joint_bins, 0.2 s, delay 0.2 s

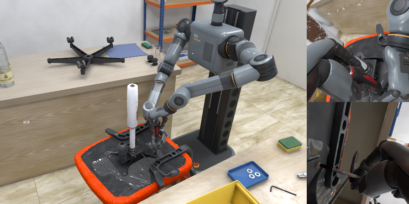R joints 36 -1 -48 41 -71 34 14, 566 221 694, 68 52 -51, -61 79 0, 0, tips 16 43 123, 24 51 125, 6 50 125, -13 46 120. L joints 74 83 -95 116 82 -26 7, 558 217 826, -1 0 -100, -71 71 1, 19, tips 22 -28 123, 25 -67 125, 6 -61 123, -13 -42 56. Torso joints 587. Camera 1092 1025 1584, -45 -71 -54, -86 52 3

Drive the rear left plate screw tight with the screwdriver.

129 130 126 132 128 127 132 0 128 130 127 128 127 128 128 127 127 128 128 128 111 111 163 97 169 78 44 12 127 128 127 128 128 128 128 128 128 128 127 128 125
